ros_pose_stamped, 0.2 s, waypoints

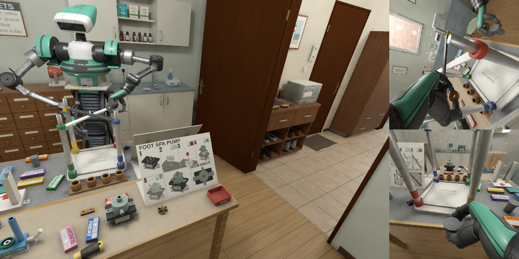R 295 21 97, -7 57 -82, 99 12 0, 20, tips 16 27 124, 24 62 125, 5 62 125, -10 43 56, -22 42 51. L 480 281 322, 49 7 -87, -16 99 -1, 12, tips 17 -28 107, 17 -65 108, 6 -45 63, -10 -42 56, -22 -42 51. Base. Camera 1582 509 772, -88 19 -44, 17 98 8
right_pose: {position: {x: 0.2951, y: 0.0205, z: 0.0972}, orientation: {x: -0.634, y: -0.712, z: -0.198, w: 0.226}}
right_gripper: {position: 0.0200}
right_thumb: {thumb_x: 0.0156, thumb_y: 0.0270, thumb_z: 0.1243}
right_index: {index_x: 0.0239, index_y: 0.0618, index_z: 0.1253}
right_middle: {middle_x: 0.0052, middle_y: 0.0621, middle_z: 0.1248}
right_ring: {ring_x: -0.0098, ring_y: 0.0430, ring_z: 0.0561}
right_little: {little_x: -0.0219, little_y: 0.0415, little_z: 0.0505}
left_pose: {position: {x: 0.4804, y: 0.2809, z: 0.3218}, orientation: {x: -0.079, y: 0.964, z: 0.014, w: 0.253}}
left_gripper: {position: 0.0116}
left_thumb: {thumb_x: 0.0173, thumb_y: -0.0280, thumb_z: 0.1066}
left_index: {index_x: 0.0175, index_y: -0.0646, index_z: 0.1081}
left_middle: {middle_x: 0.0061, middle_y: -0.0447, middle_z: 0.0628}
left_ring: {ring_x: -0.0104, ring_y: -0.0422, ring_z: 0.0562}
left_little: {little_x: -0.0219, little_y: -0.0417, little_z: 0.0511}
base: {forward: 0.0000, left: 0.0000, turn_left: 0.000}

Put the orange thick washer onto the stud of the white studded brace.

right_pose: {position: {x: 0.2952, y: 0.0195, z: 0.0969}, orientation: {x: -0.635, y: -0.711, z: -0.201, w: 0.225}}
right_gripper: {position: 0.0050}
right_thumb: {thumb_x: 0.0165, thumb_y: 0.0450, thumb_z: 0.1193}
right_index: {index_x: 0.0222, index_y: 0.0523, index_z: 0.1222}
right_middle: {middle_x: 0.0060, middle_y: 0.0546, middle_z: 0.1219}
right_ring: {ring_x: -0.0099, ring_y: 0.0432, ring_z: 0.0561}
right_little: {little_x: -0.0216, little_y: 0.0416, little_z: 0.0504}
left_pose: {position: {x: 0.5071, y: 0.2033, z: 0.3647}, orientation: {x: -0.163, y: 0.977, z: -0.021, w: 0.134}}
left_gripper: {position: 0.0000}
left_thumb: {thumb_x: 0.0174, thumb_y: -0.0333, thumb_z: 0.1041}
left_index: {index_x: 0.0195, index_y: -0.0566, index_z: 0.1041}
left_middle: {middle_x: 0.0061, middle_y: -0.0447, middle_z: 0.0627}
left_ring: {ring_x: -0.0096, ring_y: -0.0417, ring_z: 0.0566}
left_little: {little_x: -0.0212, little_y: -0.0408, little_z: 0.0517}
base: {forward: 0.0004, left: 0.0001, turn_left: 0.000}
